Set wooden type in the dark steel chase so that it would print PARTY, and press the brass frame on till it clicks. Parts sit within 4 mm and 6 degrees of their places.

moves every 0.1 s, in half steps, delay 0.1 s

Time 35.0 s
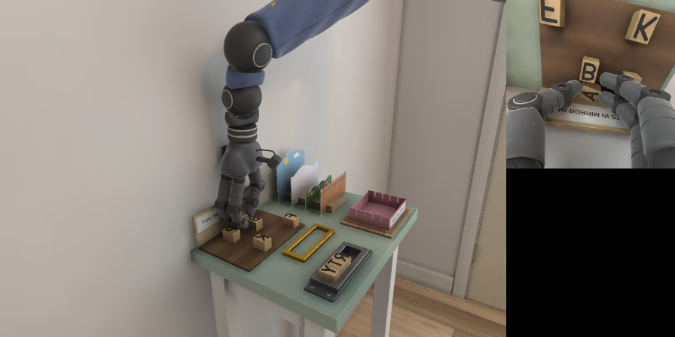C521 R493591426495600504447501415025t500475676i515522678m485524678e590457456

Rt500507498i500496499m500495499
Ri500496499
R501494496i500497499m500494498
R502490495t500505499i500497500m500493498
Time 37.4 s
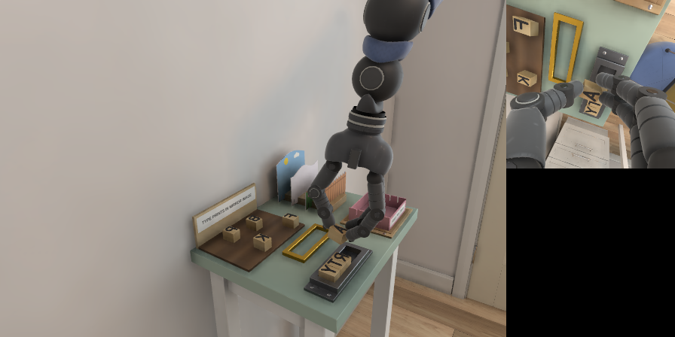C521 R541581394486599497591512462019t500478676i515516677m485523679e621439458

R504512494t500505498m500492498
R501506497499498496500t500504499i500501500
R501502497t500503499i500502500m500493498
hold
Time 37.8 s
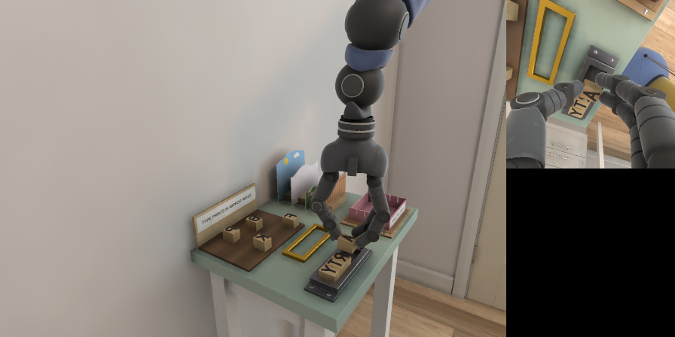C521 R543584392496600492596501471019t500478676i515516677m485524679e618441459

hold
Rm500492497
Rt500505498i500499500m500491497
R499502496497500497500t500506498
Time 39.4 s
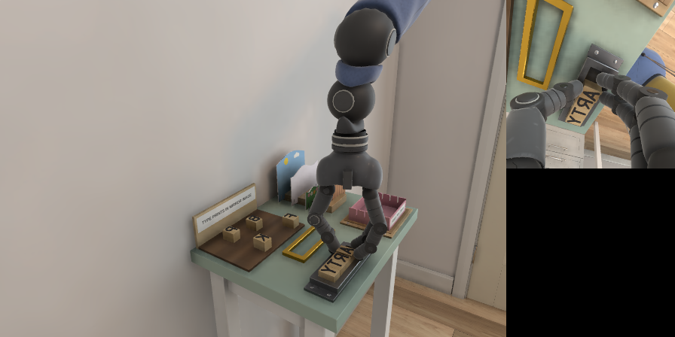C521 R542590391499599490596498472019t500478676i515517677m485523679e613446460

hold
R499500498t500503499m500495499
Rt500499500i500501500m500500501
Rt500498500i500502500m500501500
R499496498t500497500i500504500m500502499
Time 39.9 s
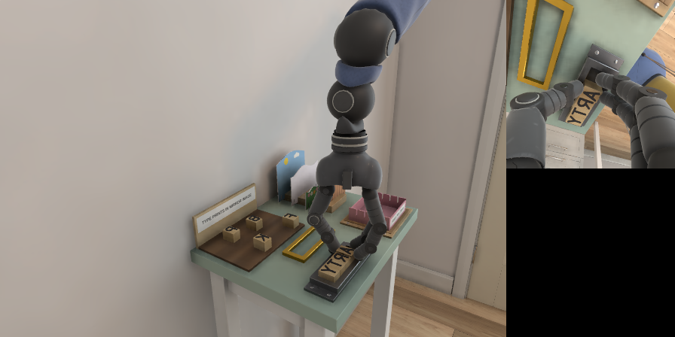C521 R542590392499599490596498472020t500478676i515516677m485524679e613446460

R499482496t500496500i500505500m500504499e509488497
R499468496501502502500t500501500i500501500m500500499e519478493
R497468497503508508500t500501500i500501500m500498500
R490474501507516514500i500501501m500497500
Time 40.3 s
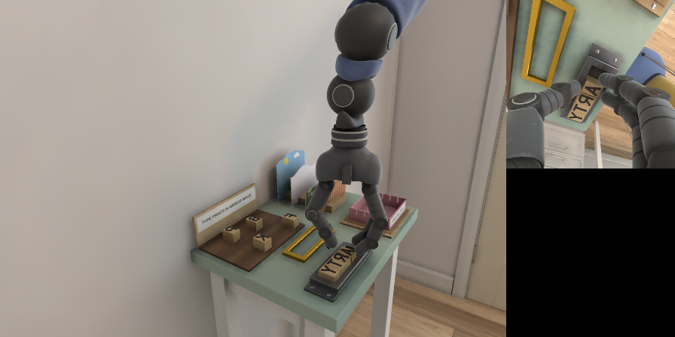C521 R541587391499599490596498471027t500474676i515521677m485527678e614443459

R479478507511532524500i500502501m500497500
R468482511511546532500i500502501
R453484517507558538500e515506505
R439484520501568540500e497508503
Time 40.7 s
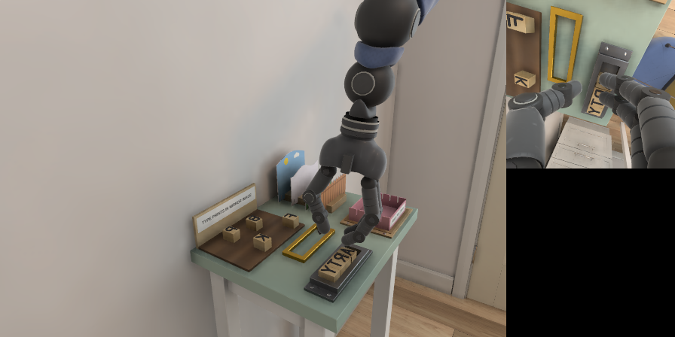C521 R537583394480598499585516451024t500476676i515522678m485524678e619441459

R428486524494570538500i500501500e482514504
R419490529489570534500e472518504
R418494531481568524500e466518499
R414494533475568513500
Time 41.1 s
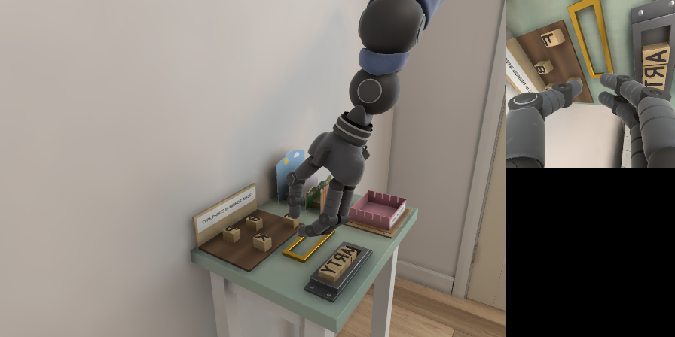C521 R521580400458590512543531415024t500476676i515523678m485523678e615443459

R414496533471568502500
R413500531468570492500
R418504531466570482500e433518484
R427506526467568473500e427520479
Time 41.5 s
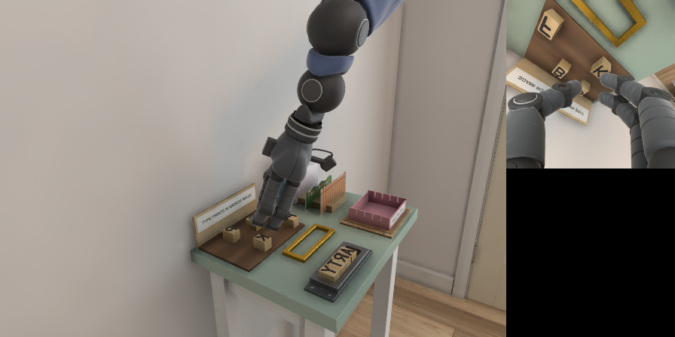C521 R500580408466593513486508401024t500476676i515523678m485523678e600447455

R440508521472562470500e422528477
R455510516478550468500e424532478
R468512511484534472500e433530479
R479514505491522480500e447524483
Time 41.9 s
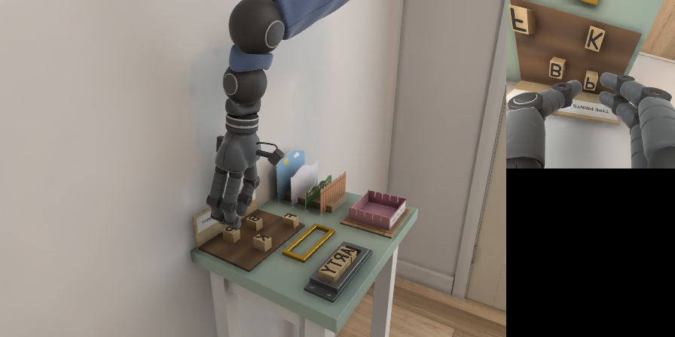C521 R489583412490599504449498414024t500476676i515523678m485523678e587451451

R492512501496510489500
R499506498
R501502497
hold
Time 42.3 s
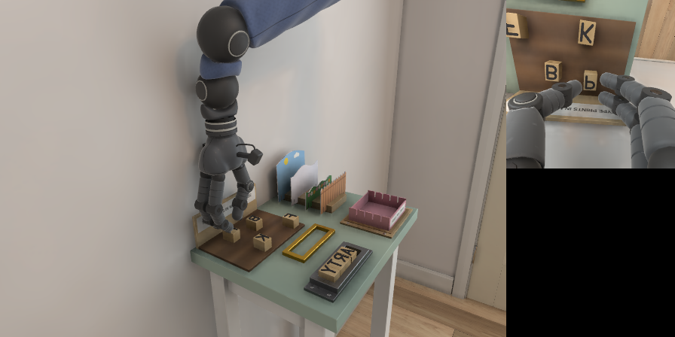C521 R487586413501600499440500420024t500476676i515523678m485523678e580454449

hold
R499504498
R499510498
R499514498
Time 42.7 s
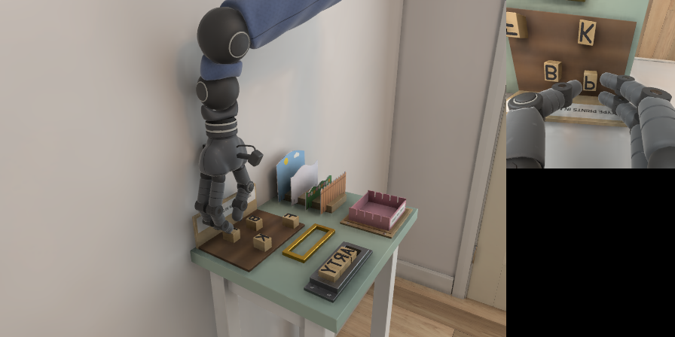C521 R486586413501600499441500420024t500476676i515523678m485523678e580454449

R499516496
R501516496
R501512497t500504500i500497500m500496500
R499506498i500496500m500495500
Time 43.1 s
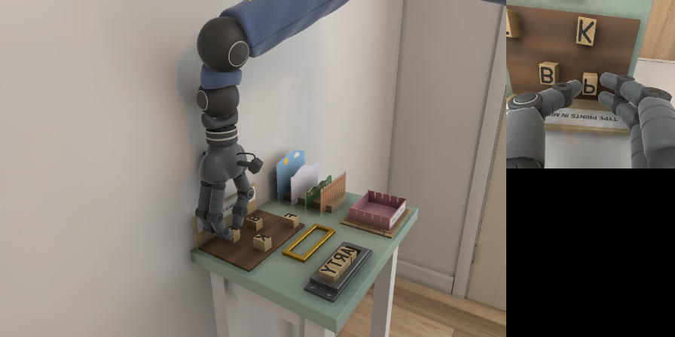C521 R486590413501600499441500420024t500476676i515523678m485523678e579457450

R499502498t500504500m500495500
Rt500500501i500499500m500499500
Rt500503499m500498499
Rt500506498i500497499m500496498
Rt500509497i500495499m500494498
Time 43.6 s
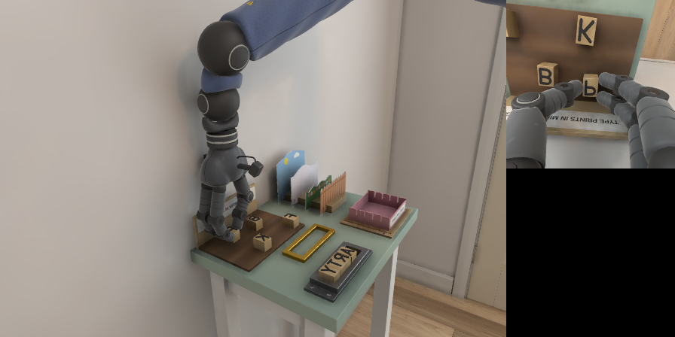C521 R486591413500600499441500420020t500478677i515521678m485520678e579458450

Rt500508497i500495498
R501490497i500494498m500493498
R501480497
R499470498
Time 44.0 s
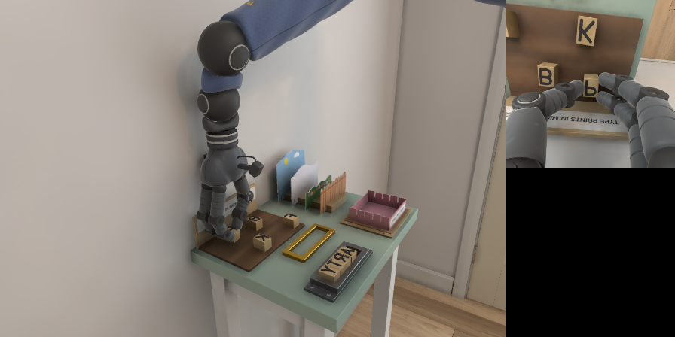C521 R486591413501600499441500420017t500480676i515520678m485520678e579458450

R501466496501500504500e509480495
R512468485507500513500
R526472472511502524500
R546478450510502528500
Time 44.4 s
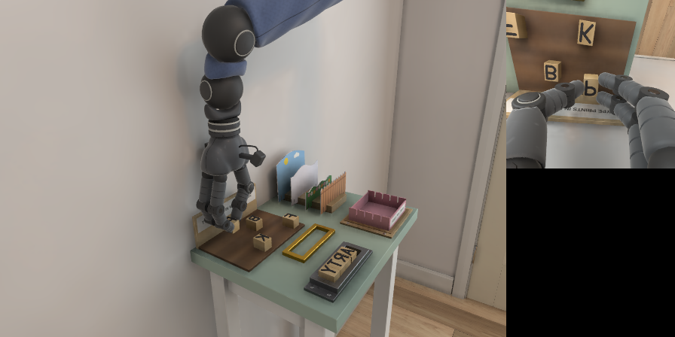C521 R487585412496600501441499420017t500480676i515520678m485519678e583453450

R561486432508502523500e547488519
R565496426501502504500e515490501
R559506428492502484500e486496490
R544516444487500471500
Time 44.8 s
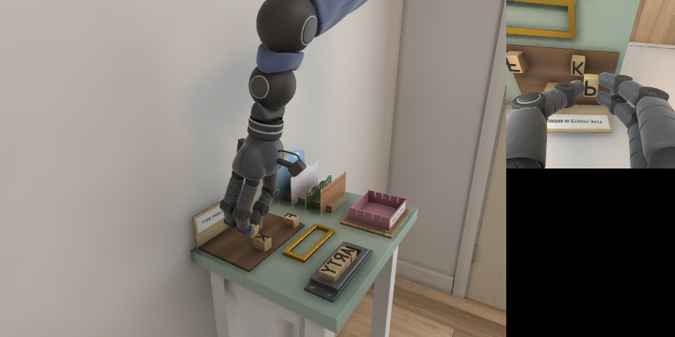C521 R499582400482598507440495420017t500480676i515520678m485519678e592449453

R526522465487500469500
R511532483490502478500
R504536494
R501530497
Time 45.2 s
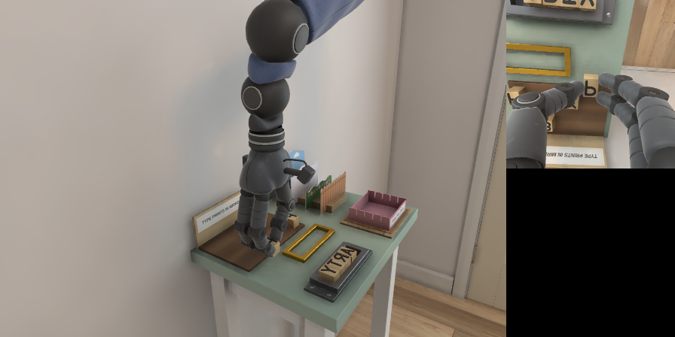C521 R506587392500600499438500421017t500480676i515520678m485519678e585452451

R501520497
R501514497
R499508498
hold
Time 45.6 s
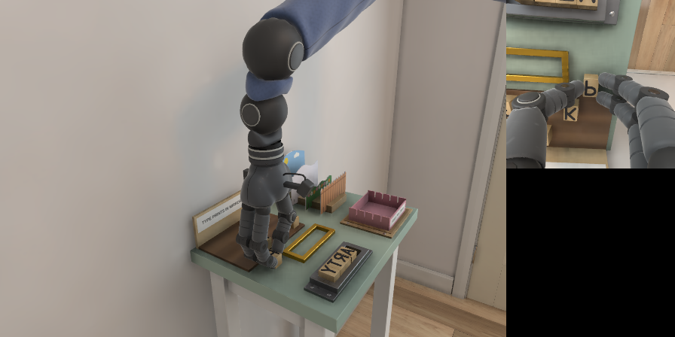C521 R507592392502600499438500421017t500480676i515520678m485519678e583456451

hold
R499502498t500506498i500496499m500496499
Rt500502500i500499500m500499500
Rt500499500i500501500m500501500
R499498496t500498500i500502500m500502500
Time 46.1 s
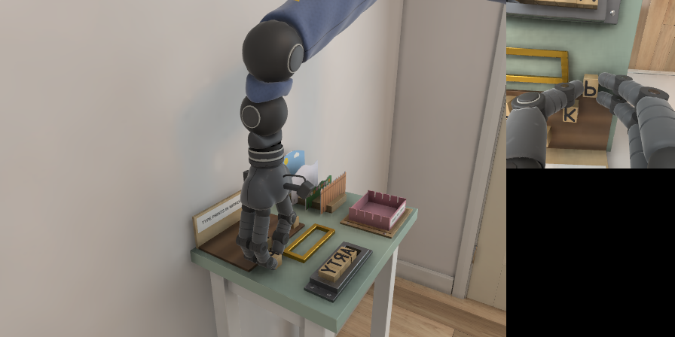C521 R507593392501600499438500421018t500479677i515520678m485520678e583457452

R499490496t500497500i500503500m500503500
R499480498e505486496
R499470498i500501500m500502500
R501468497500498500500t500496500i500503500m500504500
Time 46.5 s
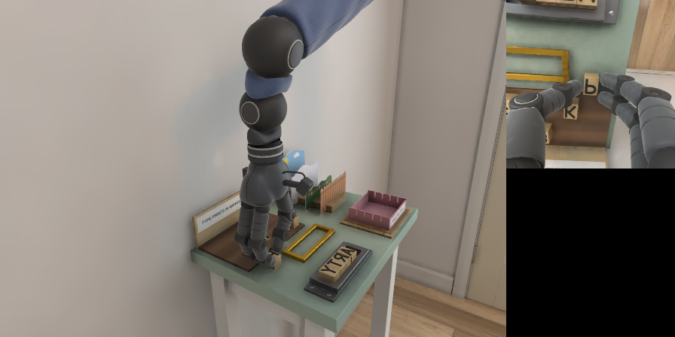C521 R507590392501600499438500421024t500476677i515523678m485523678e583455451

R501478497500486500500i500503500
R499486498500472500500i500503500
R499492498501448502500e501484491
R501494496501426502500e502478489
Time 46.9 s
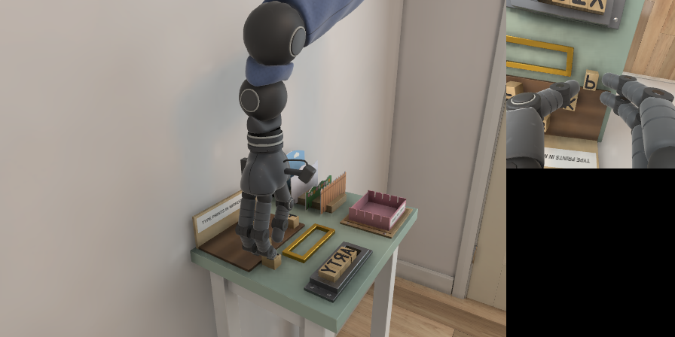C521 R507586392501600499458499409031t500472677i515526678m485526678e585450449

R501492496501416502500
R501492497503412501500e499478485
R501496497502410499500e497476484
R499498496500410500500
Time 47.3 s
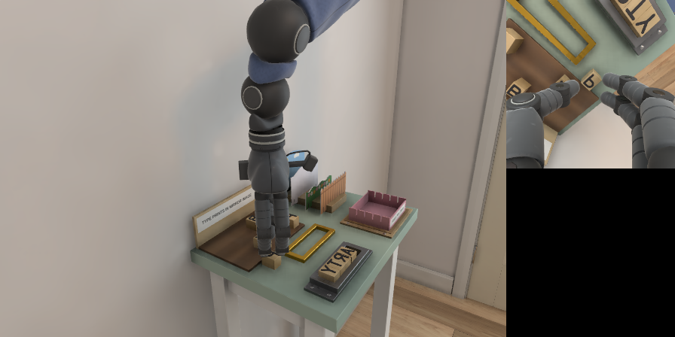C521 R507586392500600500514500401031t500472677i515526678m485526678e585446447

R499498498500412500500e498482488
R501502497500420500500
R501502497500440500500
R499502498500462500500e495496493
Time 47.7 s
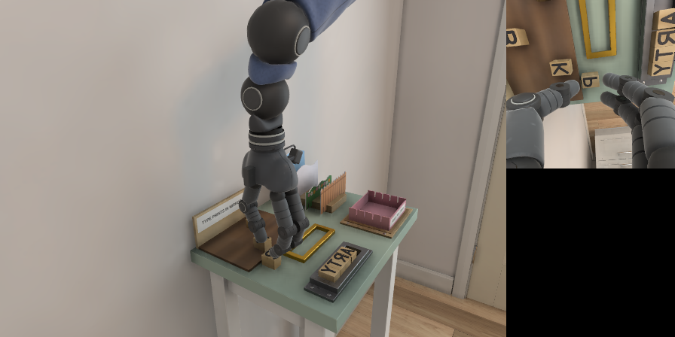C521 R507586391500600499570499428031t500472677i515526678m485526678e584441444

R499502498502482499500
R499504496
R501502496501500502500
R501500497
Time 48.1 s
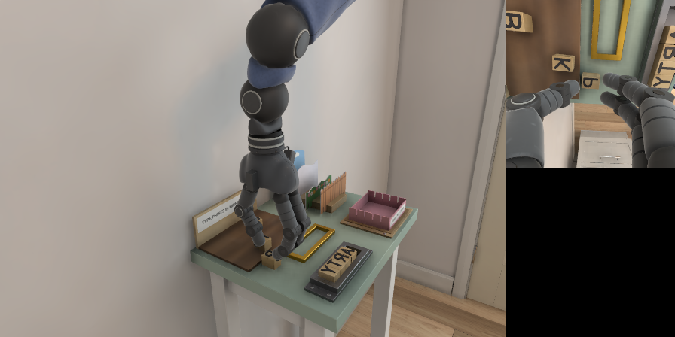C521 R507587391500600500578500438031t500472677i515526678m485526678e583440442

R499498498500500500500
R499498498
hold
R501504497500502500500
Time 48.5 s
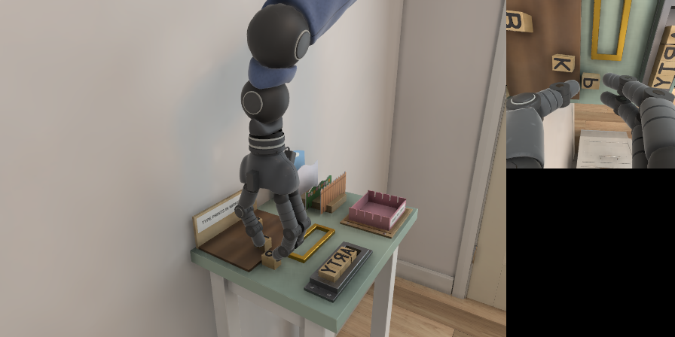C521 R507587392500600500578500438031t500472677i515526678m485526678e583440442

R501510496
R499514496500502500500
R499516498
R499514498
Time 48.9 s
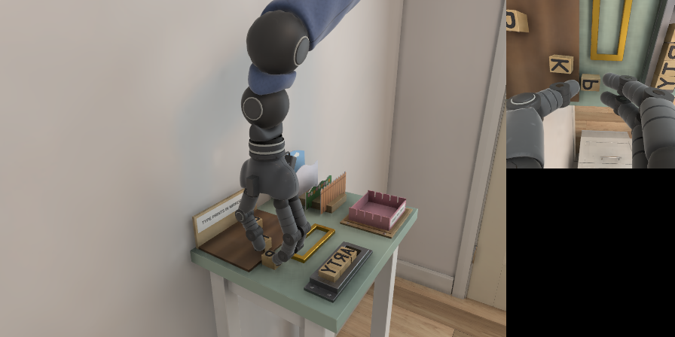C521 R507590391500600500577499437031t500472677i515526678m485526678e582442443

R501510497t500505500i500496500m500495500
R501506497
R499504498t500505500i500496500m500495500
Rt500502499i500499500m500499499
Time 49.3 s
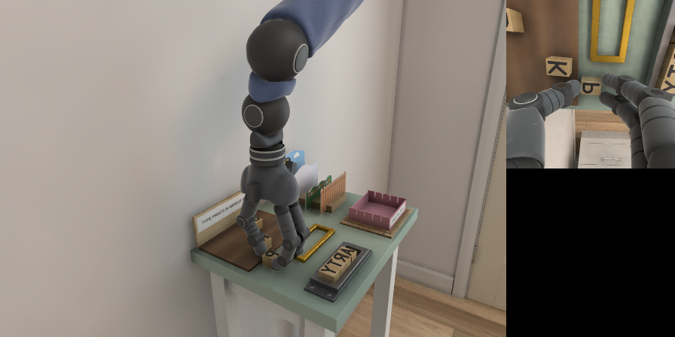C521 R507592391500600500577499437026t500475677i515524678m485524679e581444444

Rt500505498i500497499m500497498
Rt500508497i500495498m500495498
Rm500494498
R501496496i500494498m500493498
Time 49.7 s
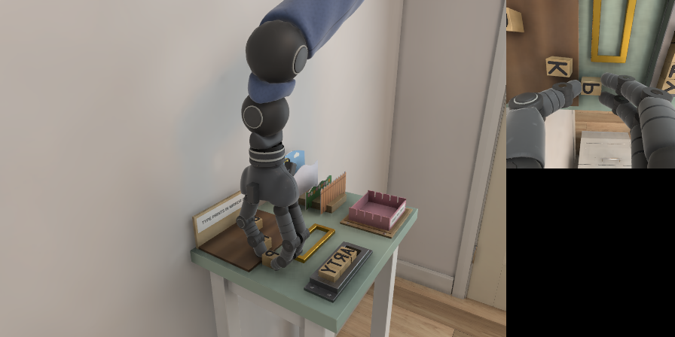C521 R507593391500600500577499437025t500476676i515524678m485523678e581445444

R501486496
R501474497
R499464498m500494499e513478493
R501460497e517474494
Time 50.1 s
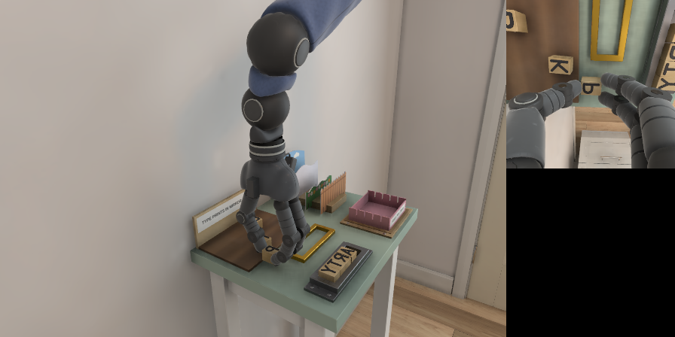C521 R507589391500600500577500437024t500476676i515524678m485523678e582443444

R509464497506500511500e531476504
R523474498510500522500e548480515
R544478497513500531500e563480522
R561480498517500536500e573480525
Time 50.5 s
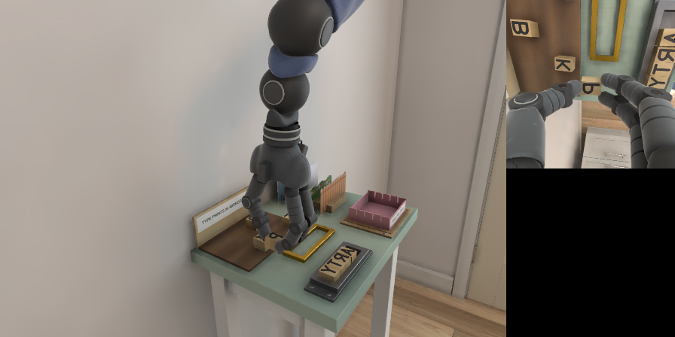C521 R510583392489599505577512437024t500476676i515524678m485523678e589437444

R576484498515500531500e570486524
R585488500509500520500e568490523
R587494501503500501500e561492521
R584502502497500484500e553496517
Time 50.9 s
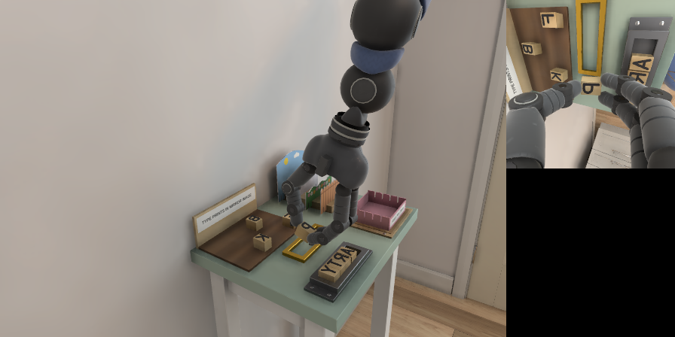C521 R527580392470594513572532439024t500476676i515524678m485523678e604432448

R573508502489500470500e540502516
R560510502484500461500e521506512
R539512503485500463500
R522514501489500470500
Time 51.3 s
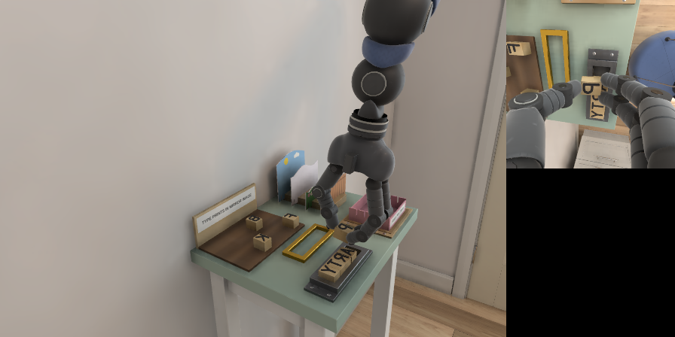C521 R542582393490599505577511437024t500476676i515524678m485523678e612432451

R510512499493502481500
R503508497
hold
hold
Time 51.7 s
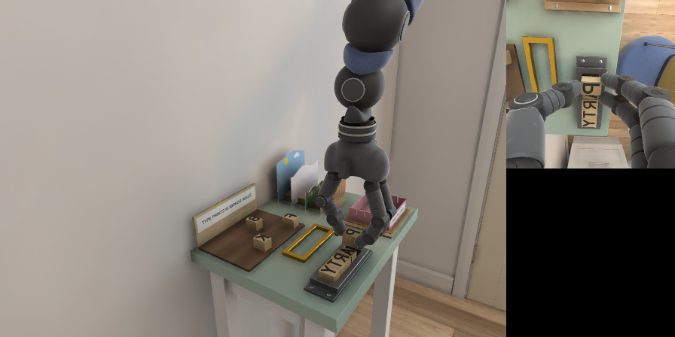C521 R545585394501600501577500436024t500476676i515524678m485523678e610434451

hold
hold
R499500498498498501500
R500504500496498499500
R500506500496500499500
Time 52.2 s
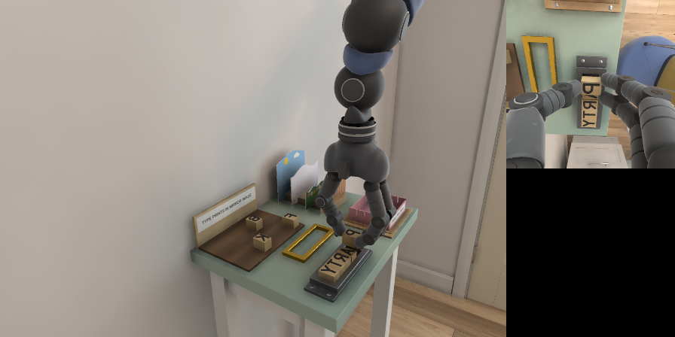C521 R545585394501600500578499437024t500476676i515524678m485523678e610434452

R499508498
R499510496
R498510494
R498506494
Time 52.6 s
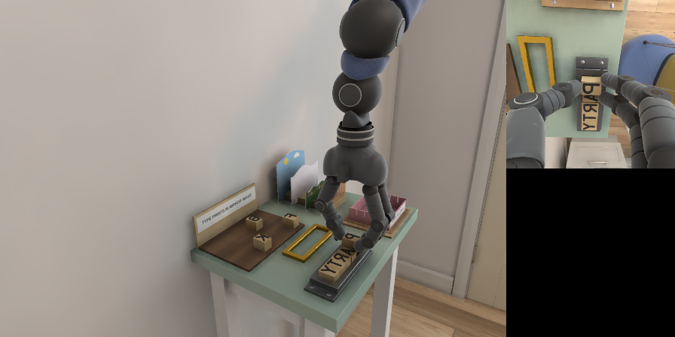C521 R544587394501600498577498437024t500476676i515524678m485523678e610437454

R498504494
R499504496
R501506497
R501508497
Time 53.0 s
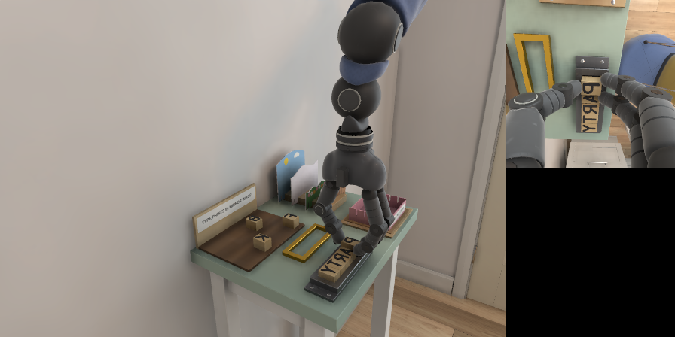C521 R544589393501600498577498437024t500476676i515524678m485523678e608438454

R499508498
R499506498
hold
hold
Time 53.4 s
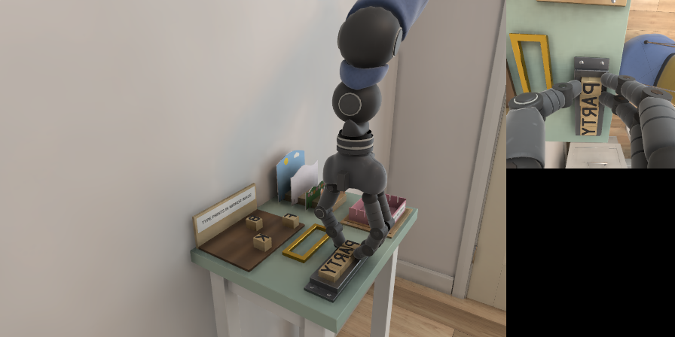C521 R544590393501600498577498437024t500476676i515524678m485523678e608440455

R499500498t500505499i500496499m500495499
R499502498t500502500i500499500m500498500
R499500498t500499500i500501500m500501500
R499496498t500498500i500502500m500502500
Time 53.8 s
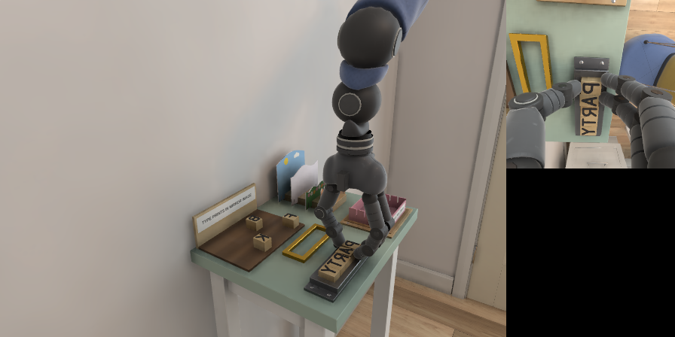C521 R544590393501600498577498437025t500475677i515524678m485523678e608440455

R499484498t500497500i500503500m500503500e509488497
R497470499501502502500t500501500i500500499m500499500e519478493
R494470500504518505500t500496500i500504500m500505500
R489478506505540507500t500488500i500513500m500513500
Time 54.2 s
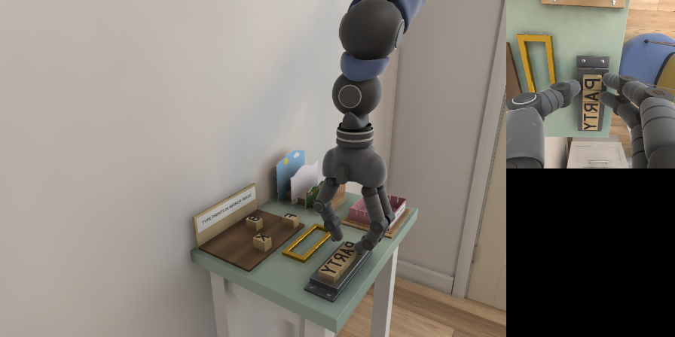C521 R544586394500600499576499435029t500474677i515526677m485525678e609437453

R478486516503566508500t500479500i500521501m500521500e515504507
R466490525501588510500t500474500i500526501m500525500e512508509
R458492530499602509500t500473500i500528500m500527500e503514509
R453494534496606506500t500478499i500521499m500522499e498518511
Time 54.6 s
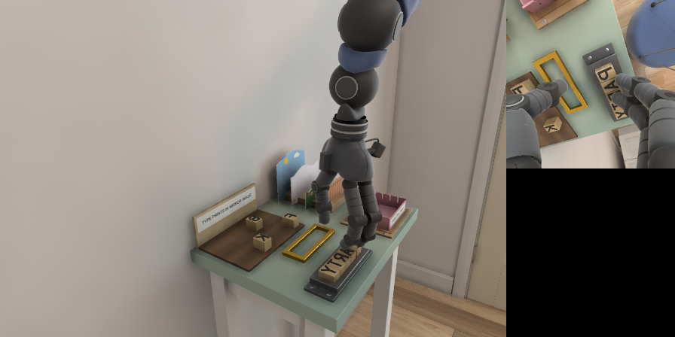C521 R538584398494600502530504405075t500450677i515549679m485548679e612436454

R455500535494606500500i500513499m500514499e487524511
R460504531492602494500e481528511
R468506522494582494500t500498500
R479510512497556492500
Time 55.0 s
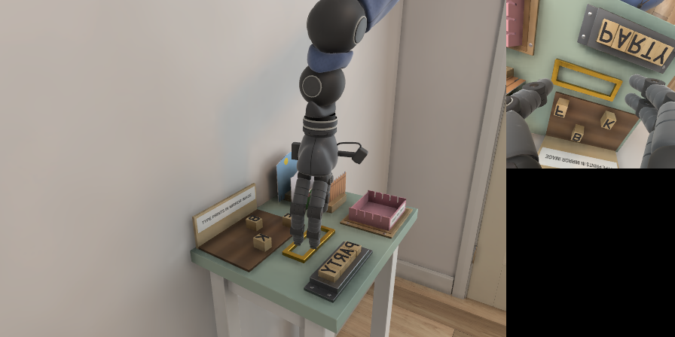C521 R528585406498600501454499411110t500433676i515566678m485565678e609440456

R491508503499528496500
R497506499
hold
hold
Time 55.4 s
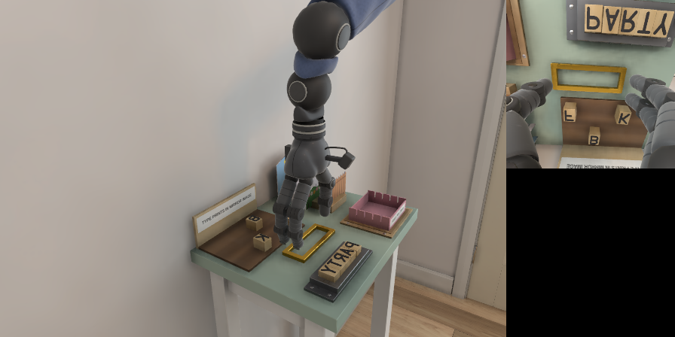C521 R527587407501600499438500421110t500432677i515566678m485566678e606444457

hold
R499504498
R499510498
R499518498
R499524498e489516504
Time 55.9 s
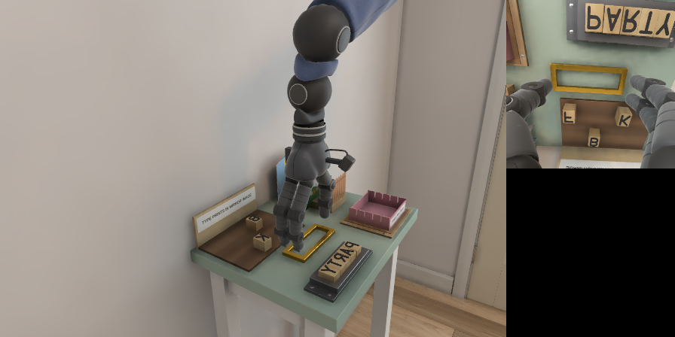C521 R527588407500600500439500421110t500432677i515566678m485566678e605445457

R501524497
R501518496
hold
hold
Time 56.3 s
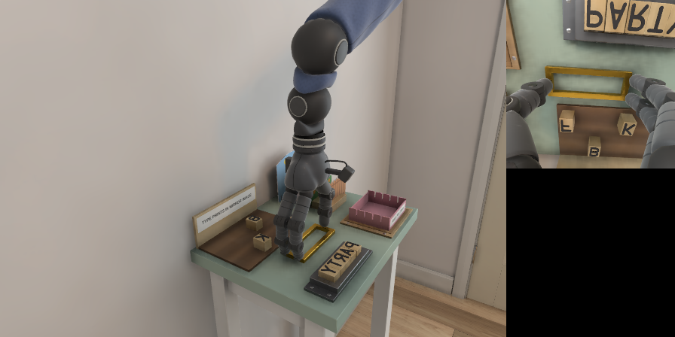C521 R527593407501600500439500421110t500432677i515566678m485566678e603448458

hold
R499500498t500507500i500491500m500491500
Ri500488500m500489500
Rm500494500
R502502499t500501500i500494500m500494500
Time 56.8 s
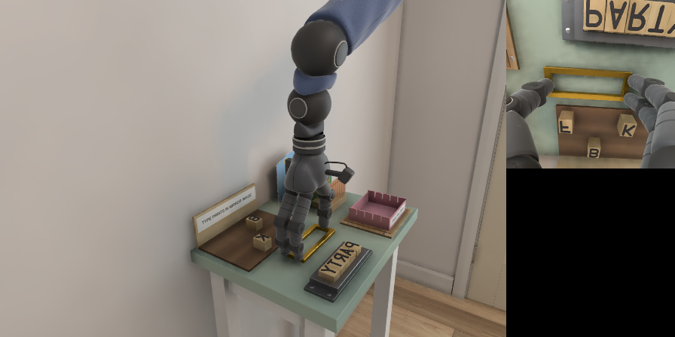C521 R526593407500600500439500421102t500435676i515561678m485560677e603448458

Ri500498501m500497501
Rt500509501i500492501m500491501
Rt500517500i500485500m500485500
Rt500520500i500483500m500483500
hold
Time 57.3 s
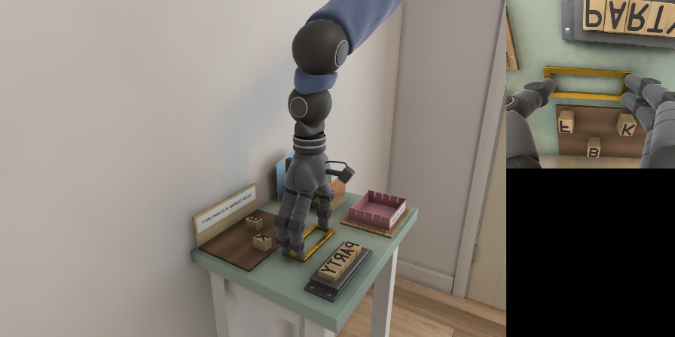C521 R526593407500600499439499421099t500436677i515559678m485559678e604448458

hold
R502490499m500483499
R502478499
R499462498
R501454491
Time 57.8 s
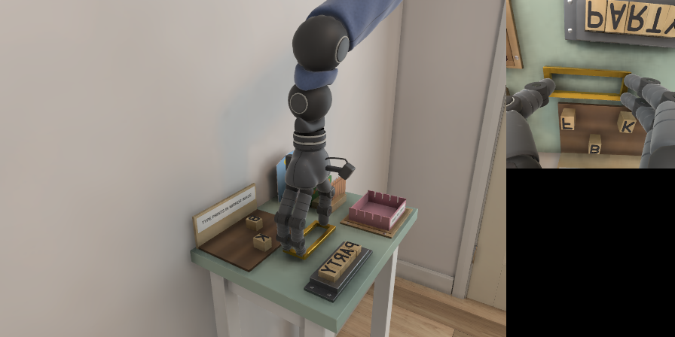C521 R527591407500600499439500421099t500436677i515558678m485558678e605447458

R511456471505500509500e523472492
R521466450511500519500e524472491
R533478420507500514500e502478487
R539488401e474482480
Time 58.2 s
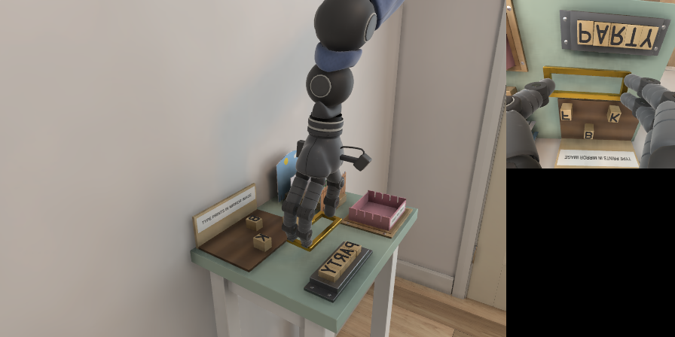C521 R530583400491600504439498421099t500436677i515558678m485558678e609441456

R535504413494500489500e457496479
R523514439491500480500
R510514469492500484500
R503506490
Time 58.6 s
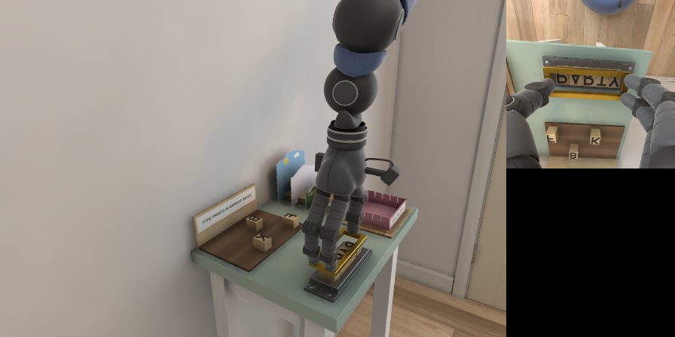C521 R537584384499600501439500421099t500436677i515558678m485558678e600439451

R501500497
hold
R499498498499500498500
hold
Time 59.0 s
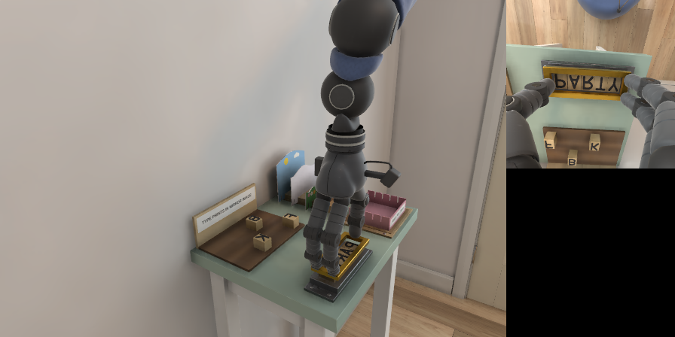C521 R537585384500600500439500421099t500436677i515558678m485558678e599440451

R499496498500500500500
hold
R499498498
R499500496
